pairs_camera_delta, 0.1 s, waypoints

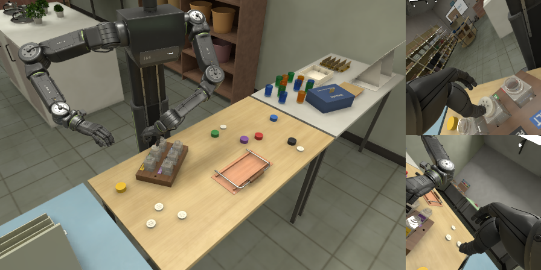R -383 31 1116, 45 80 40, 82 -20 -54, 55, tips 13 6 105, 18 73 106, 3 73 105, -10 73 102, -23 75 92. L -240 35 1319, -10 77 63, 94 28 -19, 45, tips 13 -11 105, 20 -68 106, 6 -68 106, -8 -34 55, -18 -33 50. Base. Camera 970, 2 -79 -61

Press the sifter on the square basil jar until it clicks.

R: position x=+0 y=+0 z=+0 rotation rx=-0.1 ry=+0.4 rz=+0.6 grip=+1 thumb thumb_x=+0 thumb_y=+0 thumb_z=+0 index index_x=+0 index_y=+0 index_z=+0 middle middle_x=+0 middle_y=+0 middle_z=+0 ring ring_x=+0 ring_y=+0 ring_z=+0 little little_x=+0 little_y=+0 little_z=+0 | L: position x=+13 y=+10 z=+2 rotation rx=-0.6 ry=+1.1 rz=-1.4 grip=+1 thumb thumb_x=+0 thumb_y=+1 thumb_z=+0 index index_x=+0 index_y=+0 index_z=+0 middle middle_x=+0 middle_y=+0 middle_z=+0 ring ring_x=+0 ring_y=+0 ring_z=+0 little little_x=+0 little_y=+0 little_z=-1 | base forward=+0 left=+0 turn_left=+0.0
